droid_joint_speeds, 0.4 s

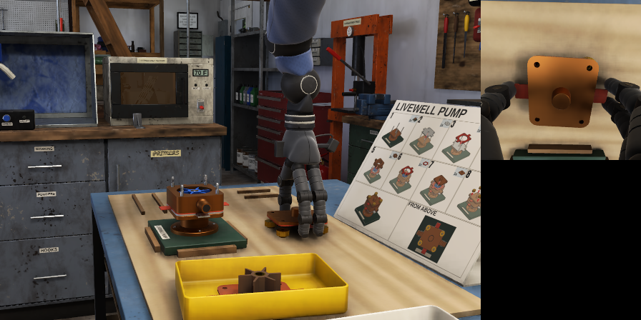R joints 113 14 -128 99 -55 17 -85, 776 -16 39, 0 0 -100, -23 -97 0, 125, tips 0 -75 177, 15 72 179, -15 74 179. Torso joints 656. Base. Camera 152 -927 331, 47 87 -16, 88 -47 1

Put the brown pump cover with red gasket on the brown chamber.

[0.03, 0.01, 0.02, 0.01, -0.02, 0.03, 0.00, 0.27, 0.000, 0.000, 0.000, 0.000, 0.000, 0.000, 0.000, 0.000, 0.000, 0.000, 0.000, 0.000, 0.000]
